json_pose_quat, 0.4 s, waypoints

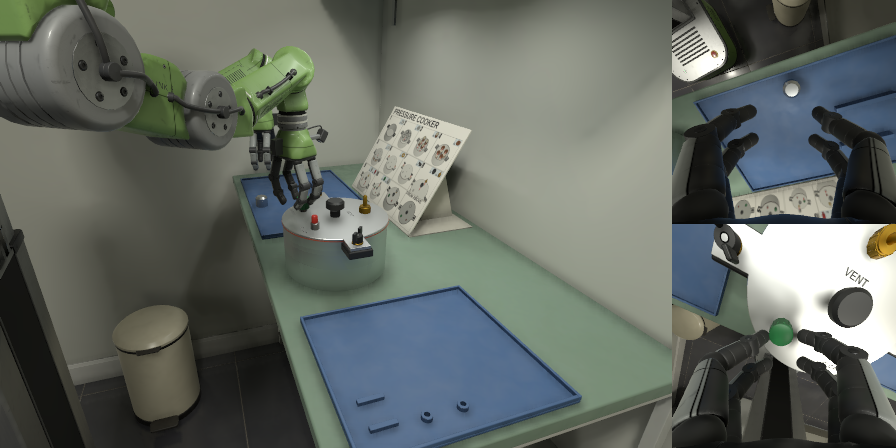R 419 144 157, 0 0 -100, 36 -93 0, 30, tips 19 -23 147, 18 23 147, -18 23 147, -18 -22 146. L 451 490 148, 0 0 -100, 44 90 0, 61, tips 19 38 146, 18 -39 147, -18 -39 146, -18 39 146. Base. Camera 141 -639 465, 39 83 -41, 90 -43 -1
{"right": {"position": [0.419, 0.144, 0.157], "rotation": [0.002, 0.983, 0.182, 0.001], "gripper": 0.030, "thumb": [0.019, -0.023, 0.147], "index": [0.018, 0.023, 0.147], "middle": [-0.018, 0.023, 0.147], "ring": [-0.018, -0.022, 0.146]}, "left": {"position": [0.451, 0.490, 0.148], "rotation": [0.000, -0.228, -0.974, 0.001], "gripper": 0.061, "thumb": [0.019, 0.038, 0.146], "index": [0.018, -0.039, 0.147], "middle": [-0.018, -0.039, 0.146], "ring": [-0.018, 0.039, 0.146]}, "base": [0.000, 0.000, 0.000]}

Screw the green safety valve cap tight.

{"right": {"position": [0.431, 0.133, 0.147], "rotation": [0.001, 0.810, 0.586, 0.000], "gripper": 0.028, "thumb": [0.018, -0.022, 0.146], "ring": [-0.018, -0.022, 0.147]}, "left": {"rotation": [0.000, -0.228, -0.974, 0.000], "thumb": [0.019, 0.039, 0.147]}}
